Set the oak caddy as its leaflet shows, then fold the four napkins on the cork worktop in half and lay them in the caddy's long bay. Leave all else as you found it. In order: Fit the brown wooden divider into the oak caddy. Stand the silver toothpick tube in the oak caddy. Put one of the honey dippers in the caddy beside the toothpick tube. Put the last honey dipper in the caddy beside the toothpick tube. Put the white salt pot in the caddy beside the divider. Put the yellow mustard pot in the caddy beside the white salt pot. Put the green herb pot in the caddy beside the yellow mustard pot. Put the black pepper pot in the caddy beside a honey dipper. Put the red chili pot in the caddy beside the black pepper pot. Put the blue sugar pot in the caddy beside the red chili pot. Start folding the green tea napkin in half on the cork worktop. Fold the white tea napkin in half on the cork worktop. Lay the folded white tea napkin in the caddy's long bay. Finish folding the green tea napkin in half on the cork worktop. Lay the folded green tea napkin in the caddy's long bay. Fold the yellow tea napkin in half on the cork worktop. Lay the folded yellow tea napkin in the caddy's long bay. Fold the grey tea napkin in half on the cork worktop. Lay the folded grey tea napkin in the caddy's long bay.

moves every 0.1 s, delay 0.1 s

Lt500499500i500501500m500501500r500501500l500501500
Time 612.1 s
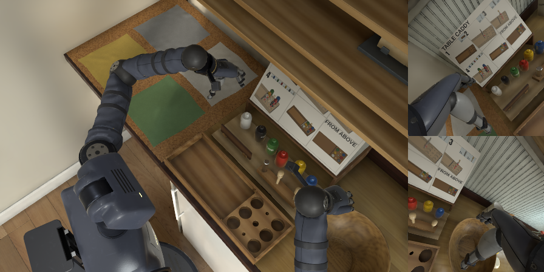C560 R584763344500600500590500544096t515488623i521606624m504606625r487607622l472604602e556751261 L519765446500600500410500456096t515512623i521394624m504394625r487393622l472396602e434761459

L500502499t500497501i500502501
L501504498500499500500t500489503i500506502m500505500r500504500l500503502
L503509496500498500500t500496501i500504501m500501500r500504500
L505515494500497500500t500499500i500502500m500501500r500501500l500499500
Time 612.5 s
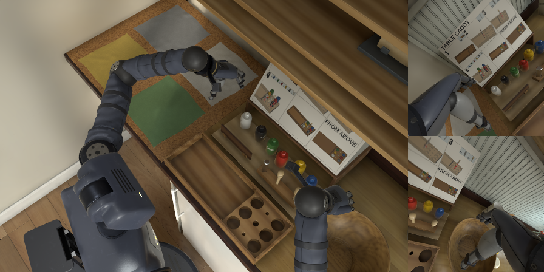C560 R584763344500600500590500544096t515488623i521606624m504606625r487607622l472604602e556751261 L520767445500600500411500455091t515505625i521399626m504397625r488397622l472398604e435762459

L506520491500497500500t500499499i500501499m500505500r500505500l500502501
L507524489500496500500t500497500i500499499r500506500l500504502
L508525489500495500500t500496500i500505499m500511500r500510500l500508504
L508525489500495500500t500495500m500506500r500505500
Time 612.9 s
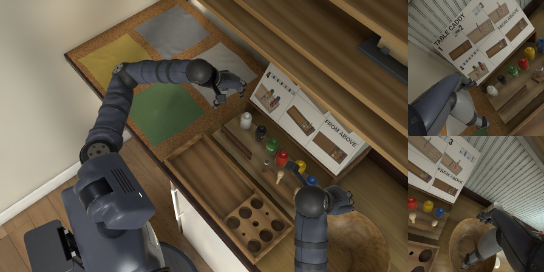C560 R584763344500600500590500544096t515488623i521606624m504606625r487607622l472604602e556751261 L522776441500600500413500450085t515503625i521405627m504402625r488402622l472402606e436764459

L508526490500496500500t500490500i500504498m500505500r500505500l500505502
L508526489500496500500t500496500i500506499m500506500r500506500l500505502
L508526489500495500500t500490500i500509500m500511500r500511500l500509502
L508525489500495500500t500495500i500502500m500502500r500505500l500504501
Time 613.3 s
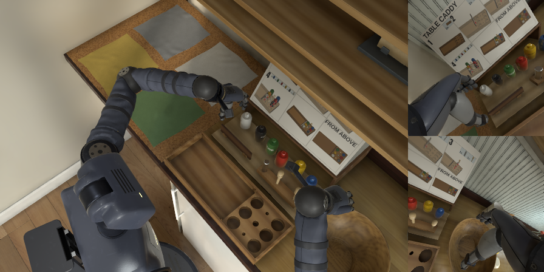C560 R584763344500600500590500544096t515488623i521606624m504606625r487607622l472604602e556751261 L526787437500600500417500444070t515496625i521412626m504410625r488410622l472409609e439769458

L508525489500495500500t501482499i500506500m500503500r500504500l500503500
L507525489500495500500t500497500m500506500r500506500l500504499
L507523490500496500500t500492500i500510500m500512500r500511500l500510500
L506521491500497500500t499498500i500505500m500512500r500505500l500505500e507507497
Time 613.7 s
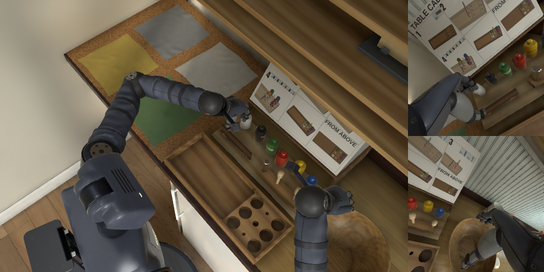C560 R584763344500600500590500544096t515488623i521606624m504606625r487607622l472604602e556751261 L530799432500600500422499438049t515484625i521421626m504420625r488421622l472419609e444775456

L505516493500497499500i500505500m500505500r500505500l500505500e505504498
L503511495t500497500i500505500m500503500r500504500l500504500
L501506498500499500500t500497499i500504499
Lt501487498i500508499m500505499r500502500
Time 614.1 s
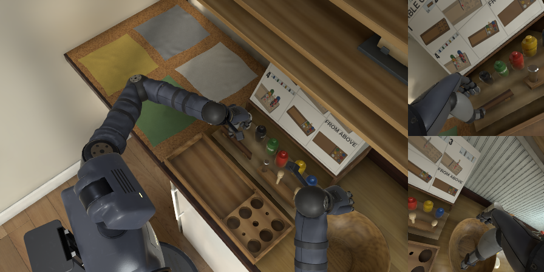C560 R584763344500600500590500544096t515488623i521606624m504606625r487607622l472604602e556752261 L531804430500600500423500436038t515480624i521427626m504427625r488427622l472425609e445777456

L500500500t500497500i500503500m500501500
Lt500492499i500504499m500503499
Lt499505501i500497500m500499500
L500501500
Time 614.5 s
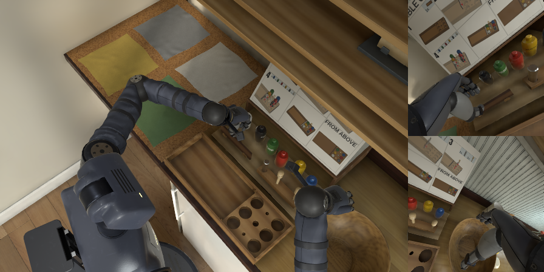C560 R584763344500600500590500544096t515488623i521606624m504606625r487607622l472604602e556752261 L531804430500600500424500435027t515473624i521432625m504430625r488427622l472425609e446777456

L500502500t500505501i500498501m500499501r500501500l500501500
L499506500
L499510500t500499500
L499513499t500496500i500501500m500501500r500502500l501502500
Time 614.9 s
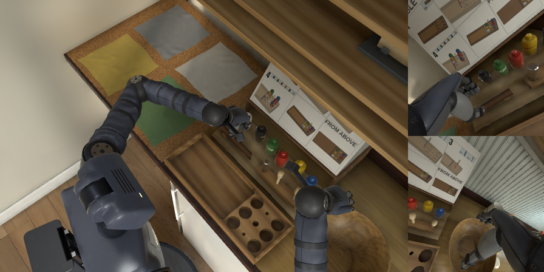C560 R584763344500600500590500544096t515488623i521606624m504606625r487607622l472604602e556752261 L531807430500600500424500436033t515477624i521429626m504429626r488428622l472426609e445778455

L499515499t501492498i500504499m500502499r500503500l501504500
L499516499t500497499i500503499r500503500l500503500
L499516499t501492498i500505499m500503499r500503500l500503500
L499515499t500502501i500499501m500500501
